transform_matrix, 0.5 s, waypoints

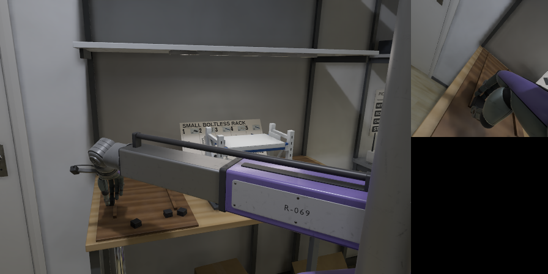R 625 623 91, 0 -1 -100, 100 9 0, 21, tips 15 31 121, 22 67 123, 4 67 123, -13 62 120, -27 64 107. Base. Camera -302 411 544, 96 -12 -25, -12 -99 1
matrix: -0.092 0.996 0.001 0.625 0.996 0.092 -0.005 0.623 -0.005 0.000 -1.000 0.091; gripper: 0.021; thumb: 0.015 0.031 0.121; index: 0.022 0.067 0.123; middle: 0.004 0.067 0.123; ring: -0.013 0.062 0.120; little: -0.027 0.064 0.107
base: 0.000 0.000 0.000

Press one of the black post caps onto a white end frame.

matrix: -0.101 0.995 0.009 0.683 0.995 0.101 -0.012 0.534 -0.013 0.008 -1.000 0.168; gripper: 0.006; thumb: 0.019 0.065 0.103; index: 0.020 0.044 0.116; middle: 0.005 0.052 0.117; ring: -0.012 0.062 0.120
